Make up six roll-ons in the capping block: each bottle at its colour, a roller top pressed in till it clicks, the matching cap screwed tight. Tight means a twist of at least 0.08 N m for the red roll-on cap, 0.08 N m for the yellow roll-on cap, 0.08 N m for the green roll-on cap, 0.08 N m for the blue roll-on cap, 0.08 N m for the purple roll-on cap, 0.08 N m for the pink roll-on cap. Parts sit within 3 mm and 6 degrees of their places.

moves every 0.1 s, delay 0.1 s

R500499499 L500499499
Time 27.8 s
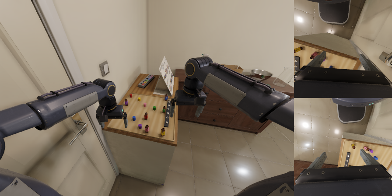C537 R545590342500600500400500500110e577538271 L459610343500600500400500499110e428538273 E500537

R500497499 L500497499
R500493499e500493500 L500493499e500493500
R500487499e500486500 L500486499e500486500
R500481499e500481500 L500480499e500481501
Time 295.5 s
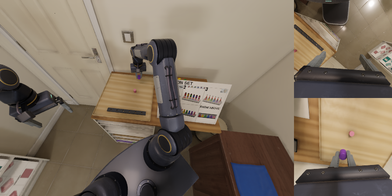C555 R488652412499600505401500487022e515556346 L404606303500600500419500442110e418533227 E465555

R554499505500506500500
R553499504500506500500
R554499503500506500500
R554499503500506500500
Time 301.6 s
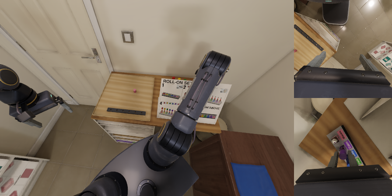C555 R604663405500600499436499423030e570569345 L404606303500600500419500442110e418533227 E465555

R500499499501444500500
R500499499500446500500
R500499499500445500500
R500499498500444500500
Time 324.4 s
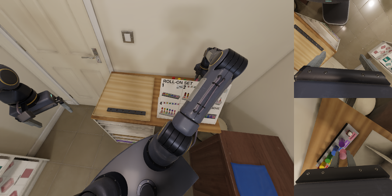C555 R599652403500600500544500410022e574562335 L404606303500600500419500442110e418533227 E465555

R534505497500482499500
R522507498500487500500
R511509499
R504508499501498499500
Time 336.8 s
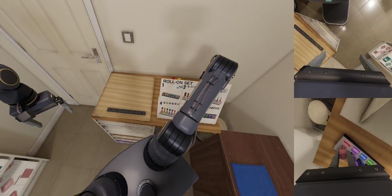C555 R615664402500600500406500465023e577572342 L404606303500600500419500442110e418533227 E465555

R500500498500551500500
R500500498500552500500
R500500498500553500500
R500500498500553500500
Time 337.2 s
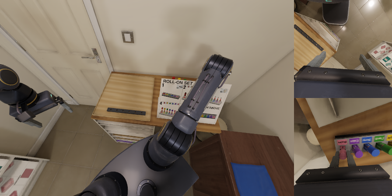C555 R615664402500600500406500533023e573572344 L404606303500600500419500442110e418533227 E465555

R500500498500553500500
R500500498499553500500
R500500499499553500500
R500500498500552500500
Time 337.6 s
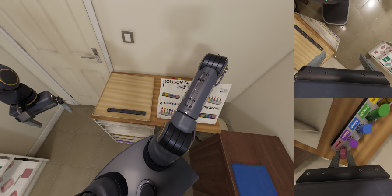C555 R615665402500600500468500595023e570572347 L404606303500600500419500442110e418533227 E465555

R499500498500553500500
R499500498500553500500
R499500499500552500500
R500500499500552500500
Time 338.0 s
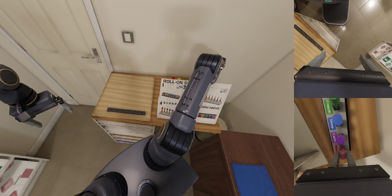C555 R615665402500600500545500589023e566573349 L404606303500600500419500442110e418533227 E465555

R500500499500552500500
R500500499500552500500
R500500499500552500500
R500500499500553500500
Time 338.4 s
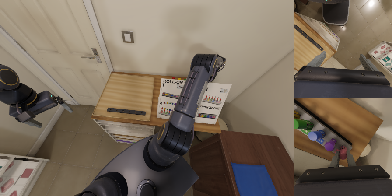C555 R615665402500600500595500531023e563575352 L404606303500600500419500442110e418533227 E465555

R500500499500553500500
R500500499500551500500
R500500499500537500500
R500499499500524500500
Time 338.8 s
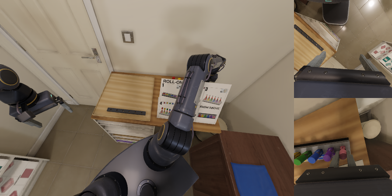C555 R615665402500600500593500462023e561577354 L404606303500600500419500442110e418533227 E465555

R500499499500513500500
hold
hold
R500499498501500499510
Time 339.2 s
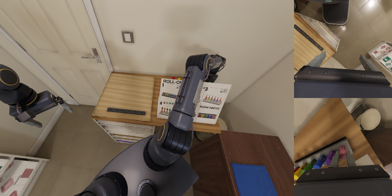C555 R615665402500600499577500436023e560577355 L404606303500600500419500442110e418533227 E465555

hold
R500499498500500500500
hold
hold
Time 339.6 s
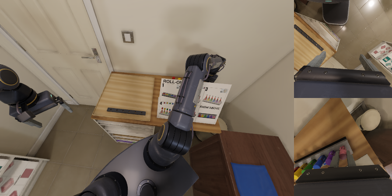C555 R615665402500600500577500436026e560577355 L404606303500600500419500442110e418533227 E465555

R499499499
R499498499
R499490499
R499480499
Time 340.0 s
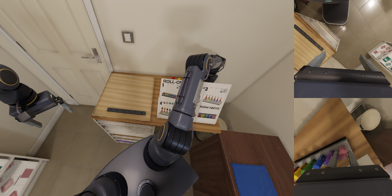C555 R615665402500600500577500436033e559577355 L404606303500600500419500442110e418533227 E465555

R499469497
R497461494
R492456488
R488457483
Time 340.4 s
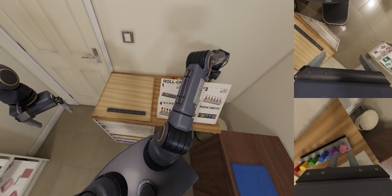C555 R615655401500600500577500436033e558570352 L403606303500600500419500442110e418533227 E465555

R486463480
R487472481
R491483487
R495491492
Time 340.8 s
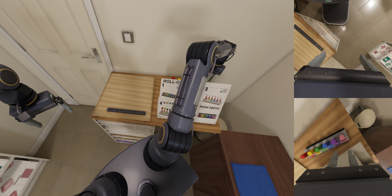C555 R610638394500600500577500436033e552557344 L404606303500600500419500442110e418533227 E465555

R497496495
hold
hold
hold
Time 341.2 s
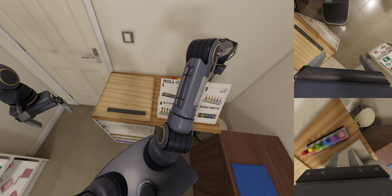C555 R608635392500600500577500436033e551554342 L404606303500600500419500442110e418533227 E465555

R500499499
hold
hold
hold
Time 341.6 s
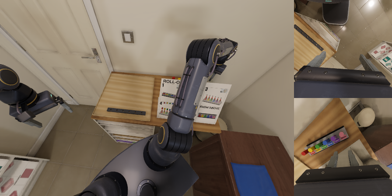C555 R608635392500600500577500436033e551554342 L404606303500600500419500442110e418533227 E465555

hold
hold
hold
hold
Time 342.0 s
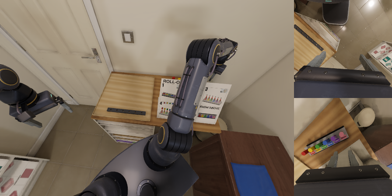C555 R608635392500600500577500436033e551554342 L404606303500600500419500442110e418533227 E465555

done
